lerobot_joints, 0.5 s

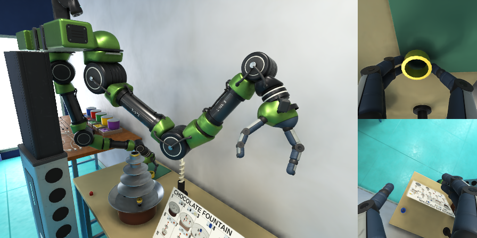R joints 75 52 92 -19 -108 147, 138 -827 593, -52 -4 -85, -38 91 19, 97, tips 0 -58 146, 12 56 147, -12 56 147. L joints -24 4 73 -7 -36 -158, 502 24 37, -1 -12 -99, 99 -16 1, 49, tips 0 33 145, 12 -34 147, -12 -33 146. Torso joints 725. Base. Camera -315 -952 810, 72 63 -28, 66 -75 2
{"right_j1.pos": 74.7, "right_j2.pos": 51.6, "right_j3.pos": 92.5, "right_j4.pos": -18.9, "right_j5.pos": -107.6, "right_j6.pos": 147.3, "right_grip.pos": 77, "right_thumb_x.pos": 0.0, "right_thumb_y.pos": -57.6, "right_thumb_z.pos": 145.7, "right_index_x.pos": 11.5, "right_index_y.pos": 56.4, "right_index_z.pos": 146.9, "right_middle_x.pos": -11.5, "right_middle_y.pos": 56.2, "right_middle_z.pos": 146.6, "left_j1.pos": -23.9, "left_j2.pos": 3.9, "left_j3.pos": 72.6, "left_j4.pos": -7.3, "left_j5.pos": -36.0, "left_j6.pos": -158.5, "left_grip.pos": 39, "left_thumb_x.pos": 0.0, "left_thumb_y.pos": 33.0, "left_thumb_z.pos": 144.6, "left_index_x.pos": 11.5, "left_index_y.pos": -33.5, "left_index_z.pos": 146.5, "left_middle_x.pos": -11.5, "left_middle_y.pos": -32.9, "left_middle_z.pos": 146.5, "t1.pos": 724.6, "forward.pos": 0.0, "left.pos": 0.0, "turn_left.pos": 0.0}

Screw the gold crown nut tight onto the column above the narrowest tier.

{"right_j1.pos": 74.7, "right_j2.pos": 51.6, "right_j3.pos": 92.5, "right_j4.pos": -18.9, "right_j5.pos": -107.6, "right_j6.pos": 147.3, "right_grip.pos": 77, "right_thumb_x.pos": 0.0, "right_thumb_y.pos": -58.6, "right_thumb_z.pos": 145.6, "right_index_x.pos": 11.5, "right_index_y.pos": 56.9, "right_index_z.pos": 146.9, "right_middle_x.pos": -11.5, "right_middle_y.pos": 57.1, "right_middle_z.pos": 146.9, "left_j1.pos": -24.0, "left_j2.pos": 3.2, "left_j3.pos": 76.0, "left_j4.pos": -6.9, "left_j5.pos": -38.7, "left_j6.pos": -159.0, "left_grip.pos": 27, "left_thumb_x.pos": 0.0, "left_thumb_y.pos": 18.1, "left_thumb_z.pos": 141.6, "left_index_x.pos": 11.5, "left_index_y.pos": -20.5, "left_index_z.pos": 144.5, "left_middle_x.pos": -11.5, "left_middle_y.pos": -19.9, "left_middle_z.pos": 144.5, "t1.pos": 724.6, "forward.pos": 0.0, "left.pos": 0.0, "turn_left.pos": 0.0}
